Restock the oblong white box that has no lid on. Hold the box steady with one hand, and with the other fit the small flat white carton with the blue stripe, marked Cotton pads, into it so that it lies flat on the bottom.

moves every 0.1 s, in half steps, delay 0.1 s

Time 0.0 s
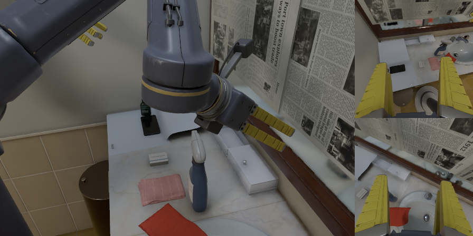C532 R534571358560564548561502421110e487498407 L439554456578563497508487401110e337455479

hold
R501500502499498498500 L504506498502500499500
R504502503496496495500 L510518493504498498500
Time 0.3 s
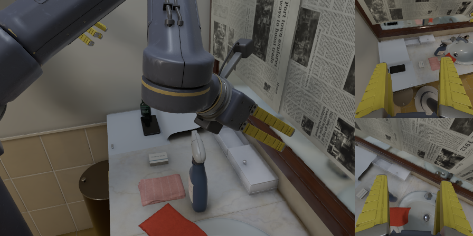C532 R534571358560564548561502421110e487498407 L439554456578563498508487401110e337455479

R508506503491490491500 L520538486508496498500
R512508506486486485460 L530556479514494498500
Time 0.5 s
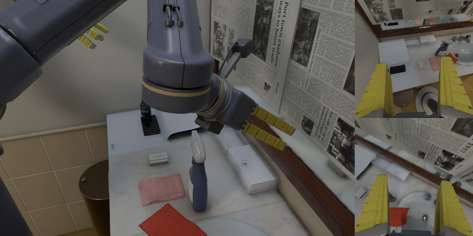C532 R535572358561563548563499422110e487498407 L441556455578563500509489401110e340455480

R512508507482482482460 L536572474518494500500
R512508507480478481460 L538584473518492500500
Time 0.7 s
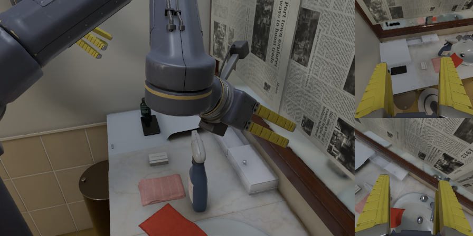C532 R536573359562562548567490426099e488500408 L444563452578562505511495401110e350458479

R514508507479478479460 L540588472516490501500
R513510509479478479460 L537590471513490505500
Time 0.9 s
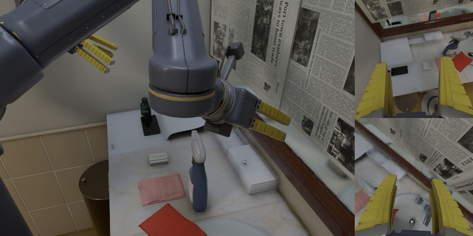C532 R537573360562562548572480434073e488503410 L449573450578562511514501401110e365462476

R513508509479478479460e504534513 L534590475512488507500e618576477
R513508509480478481500e505534511 L534592477511488508460e598600511
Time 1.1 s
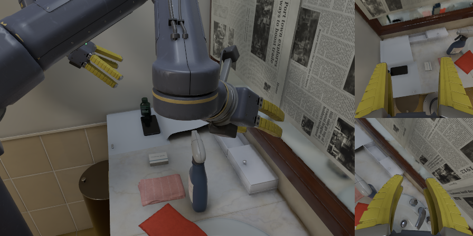C532 R539574361563560549575469442046e488507411 L453583446576563517517506402110e380468471

R511510510480478481500e506532508 L533594480507490510500e579614531
R511510508480476481500e506530508 L531594481503490512500e564620536
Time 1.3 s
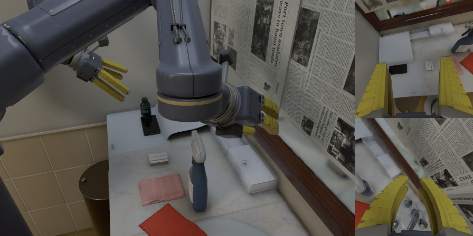C532 R540575362563560549577459451027e489510412 L456593444573565523521510403110e391478472

R512508507480476481500e503530507 L531594481499492516500e548626541
R513508509480478481500 L533594480497494517500e535632545
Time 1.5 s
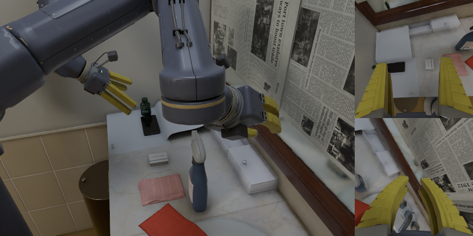C532 R542576363563559550578450462027e489514413 L460603442568568526525512404109e399491475

R511508510480478481500 L535594481493496517500e529620533
R510508511480478481500 L535592481491498518500e520610524
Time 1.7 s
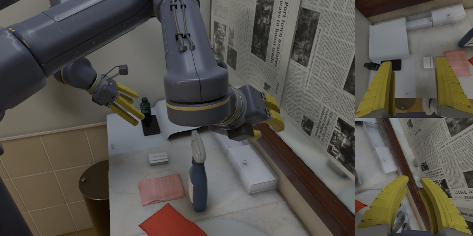C532 R543577364563558551576442472027e490517414 L463613440563573526526512404089e403505480

R511508508478476482500 L539590479489502519500e515602517
R510510511478476482500 L542590480484504519500e514594511
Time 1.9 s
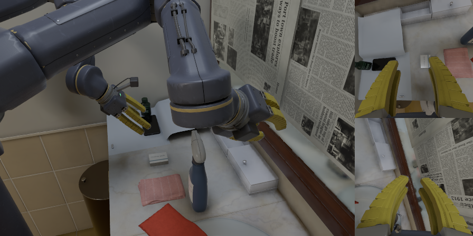C532 R544578365563558552574435484027e490520415 L468623438557578524526511404071e406517482

R510510511479478484500 L543582479484508517500e506594513
R509508509480480485500 L542574477485510514500e503586507
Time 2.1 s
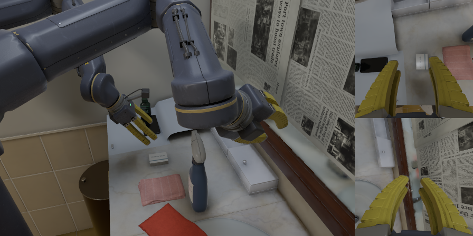C532 R545579366562558553570429496027e490524416 L472633436552583518523507403071e407528483

R508506507485484487500 L534558484487508511500
R504504505489488492500 L525538488492508506500
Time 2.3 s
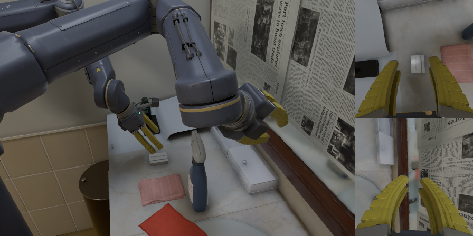C532 R546580367561559553566425506027e489528417 L477641433548587512520503402071e408537484

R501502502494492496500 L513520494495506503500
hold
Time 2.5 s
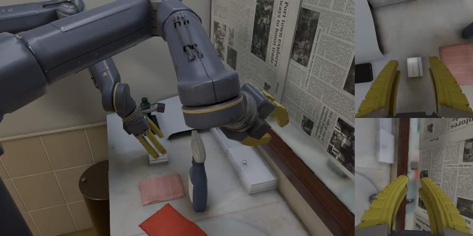C532 R546580367561559553564424512027e489529418 L479644432546588509517501401071e409541483

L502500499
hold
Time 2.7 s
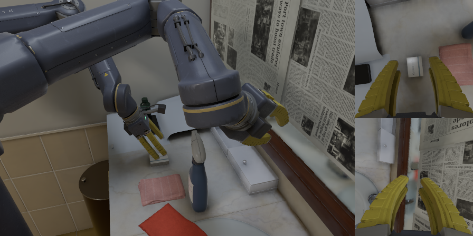C532 R546580367560559553564424512027e489530418 L479645432546588508516500401071e409542483

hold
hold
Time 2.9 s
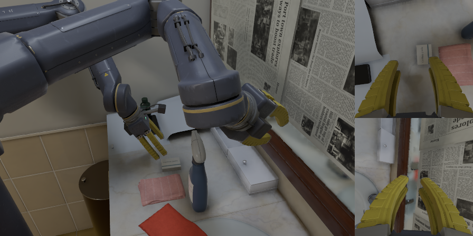C532 R546580367560559553564424512027e489530418 L479645432546588508517500401071e409542483

R501502502498498496500 L511502495e499520503
R504504503496494495500 L523508489500502500500e500540500
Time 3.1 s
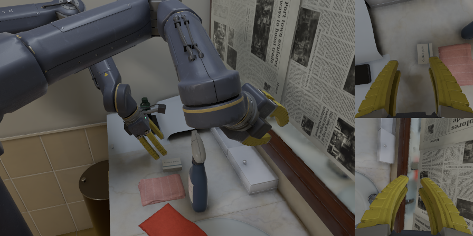C532 R547580367560559553564424512027e489530418 L480645432546588508516500401071e409542483

R504506505489490492500 L538516482500504500500e510542484
R505506506484486490500 L548522475500504500500e515550475
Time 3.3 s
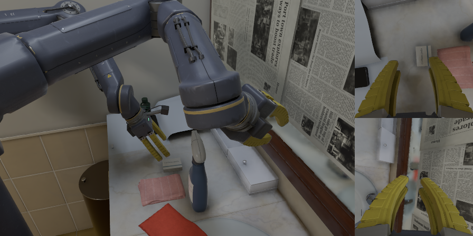C532 R547581368560559554561423516027e489530418 L483646431546588507516500401071e409546483

R506506508481482489500 L536534478e507564481
R507508510481478487500 L517544490500502500487e500562491
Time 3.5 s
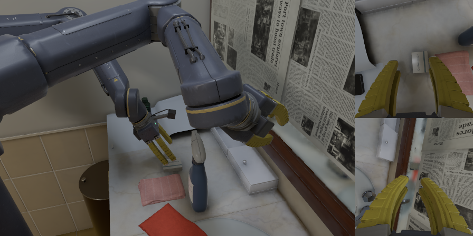C532 R547582368559560553557422525027e489533419 L488649428546589507514500401071e411551480

R505508511482480486500 L505540497
R504508509483484488500 L502530499499500498476
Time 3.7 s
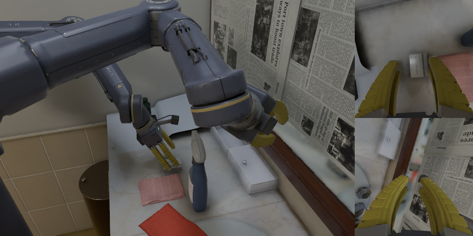C532 R548583370558561554551421535027e488536419 L489654427546589506513500401071e411558479

R503504507487488491500 L500516500
R503502505493492495500
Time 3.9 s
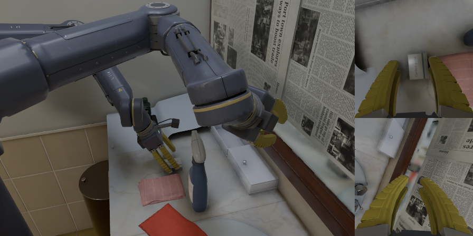C532 R549583371558562553545421542027e487539420 L489656427546588506514500401067e411561478

R501502502496496497500
hold
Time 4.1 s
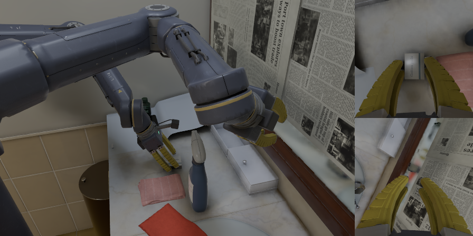C532 R549583371557562553543422545027e487541421 L489656427546588506514500401049e411562478

hold
hold
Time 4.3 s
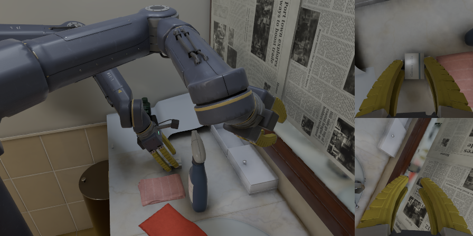C532 R549584371557562553543422546027e487541421 L489656427546588506514500401048e411561478

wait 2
R503502501496496497500 L500484500
R502504504491492495500 L503468505
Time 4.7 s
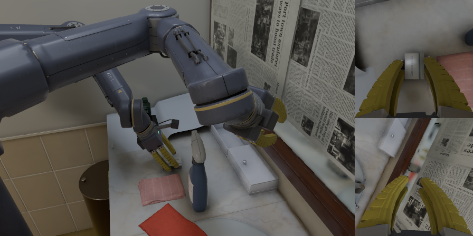C532 R549584371557562553542422546027e487541421 L489656427546588506514500401048e411561478

R503506507485486492500 L516454528
R505508511481480489500 L531450552500496500500
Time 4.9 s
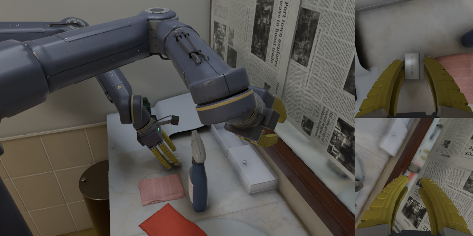C532 R549584371557563553539423551027e487543421 L490652428546588506514500401048e411559479

R504512513478476486500 L543456572500494500500
R504512513475476485500 L553466583500494500500
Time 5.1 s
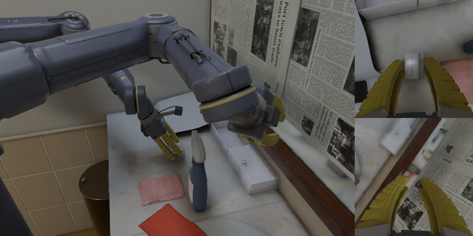C532 R550585373555565553531425559027e486546422 L494646435547588507516500401048e410554481

R503512516475476485500 L562474588500494500500
R506512517475476485500 L570478582500494500500
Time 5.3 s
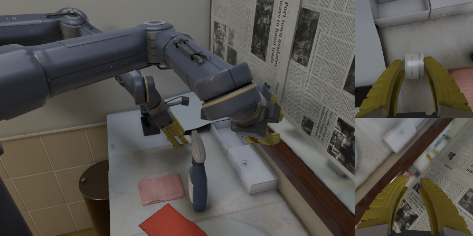C532 R550586374554567551521430569027e484550423 L500643444546588508518500402048e409551482

R503514516473474486500 L574486571500494500500
R501514517473474486500e480556505 L573494560502494499500
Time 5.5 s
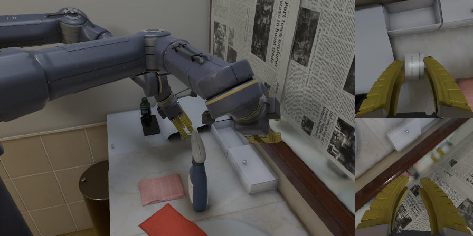C532 R551588376553569550510436577027e483555424 L508641453546589509520500402048e410551481

R502514519474476488500e479558503 L558498543502494499500
R502516519474476488500e479554503 L537498527
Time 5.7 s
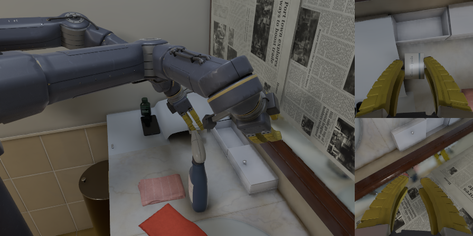C532 R551589378552571548499445583027e480561424 L515641459545589510522500402048e412554478

R499516521476474487500e479552501 L518500514501498497500
R497516521476474487500
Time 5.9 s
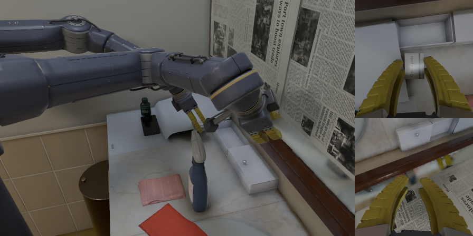C532 R551591380551573545489453588027e478567425 L518640461545589511523500403048e414556475

R499518521474474488500
R498518523473474491500
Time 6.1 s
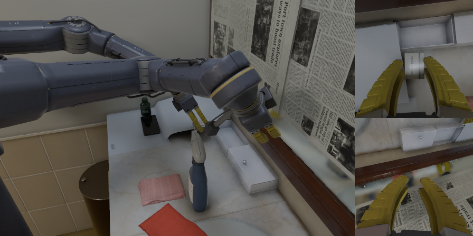C532 R551593382550575543478462590027e476573425 L519640461546588511523500403048e414557475

R497520526473474491500
R495522527475474490500
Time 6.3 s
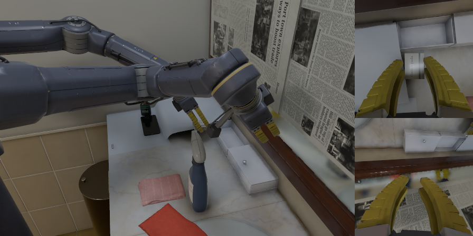C532 R550595385548578540468473591027e473579424 L519640461546588511523500403048e414557475

R494522529475474490500
R494524529476472492500
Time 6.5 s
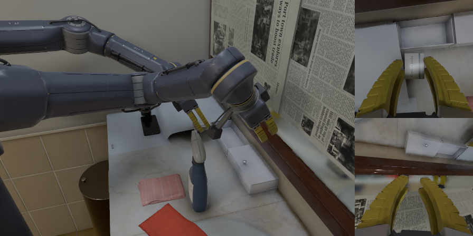C532 R550597388547580537458483589027e470585424 L519640461546588511523500403048e414557475

R493526532475472494500
R491528533475472494500
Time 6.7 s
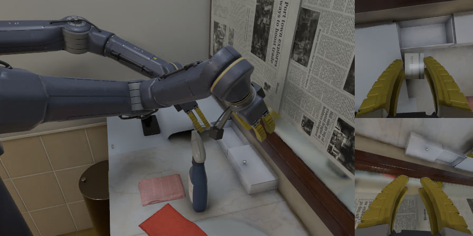C532 R549600391546582535449492586027e467591423 L519640461546588511523500403048e414557475

R489528538477470493500
R489530538478470495500
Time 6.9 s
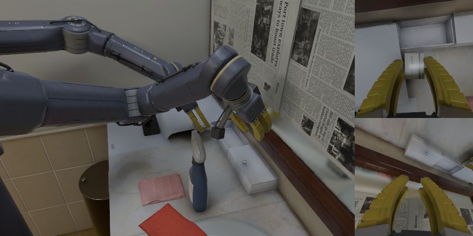C532 R548603395544584531440502580027e464596421 L519640461546588511523500403048e414557475

R489532538479470497500
R488536544479468497500
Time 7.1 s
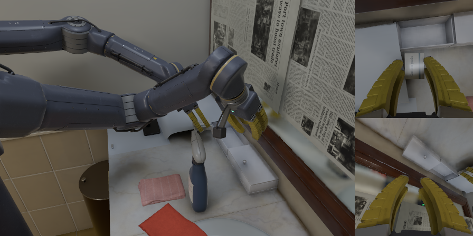C532 R547606399542586529431509572027e461601420 L519640461546588511523500403048e414557475

R487536546479468499500e477542480
R485538547480468501500
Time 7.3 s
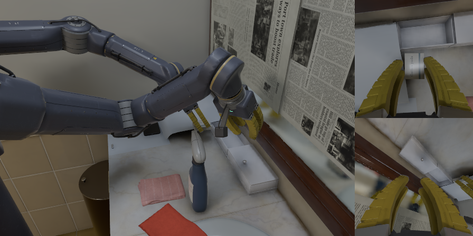C532 R545610404539588526423516562027e458605418 L519640461546588511523500403048e414557475

R486540549482466500500
R485542552483466501500
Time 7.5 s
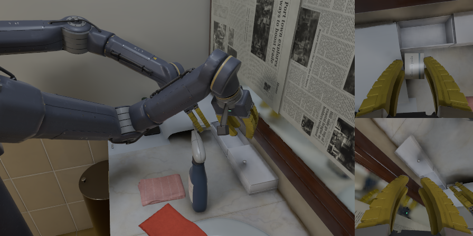C532 R544614409536590524416520551027e456609416 L519640461546588511523500403048e414557475

R485544552486466502500
R486544553488464503500
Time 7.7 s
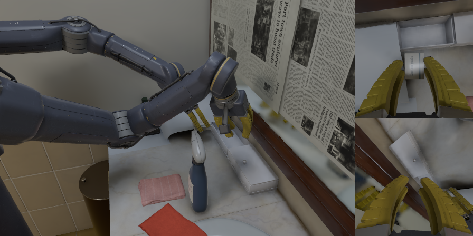C532 R542619415532592522410522538027e453613414 L519640461546588511523500403048e414557475

R485546556489464505500
R485546556489464505500
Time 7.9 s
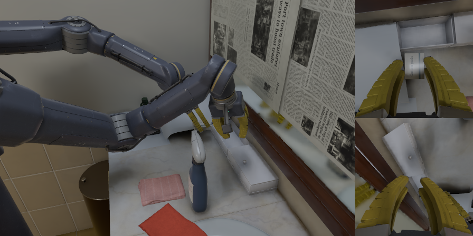C532 R541624421528593522406522525027e452615413 L519640461546588511523500403048e414557475

R483550557492462506500
R484550559494462505500
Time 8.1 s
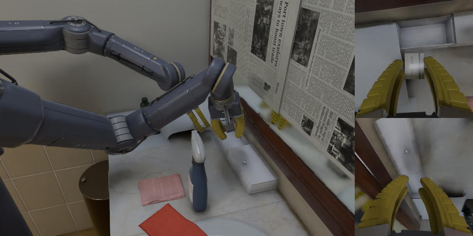C532 R539629427523595522403521511027e451616412 L519640461546588511523500403048e414557475

R485546556496466506500
R487544551497468508500
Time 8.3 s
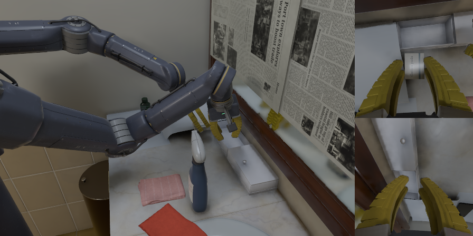C532 R537634434518596522402519496027e451618411 L519640461546588511523500403048e414557475

R491534537500476504500
R494522525501484502500
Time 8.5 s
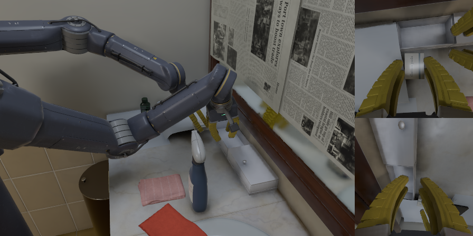C532 R536639439512597523402516485027e452618410 L519640461546588511523500403048e414557475

R496510511501492502500
R500502504
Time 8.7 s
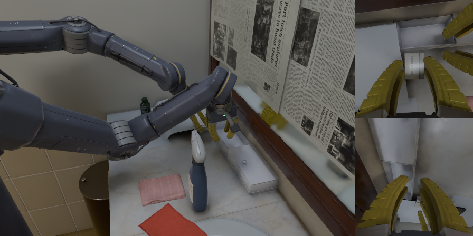C532 R535641441511597523403515480027e452619409 L519640461546588511523500403048e414557475

hold
hold
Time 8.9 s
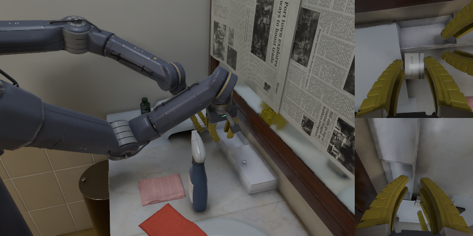C532 R535641441510597523403515480027e452619409 L519640461546588511523500403048e414557475

R503508501
R507518501
R513534500
